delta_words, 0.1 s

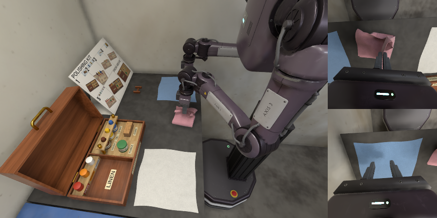R 119 616 817, 0 100 0, -9 0 -100, 43. L 76 612 539, -2 100 -8, -26 -8 -96, 2. Base. Camera 1508, -4 74 67, 100 5 0

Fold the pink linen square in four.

R right 0 L right 6 down 8 away 18 cw 1 close 2
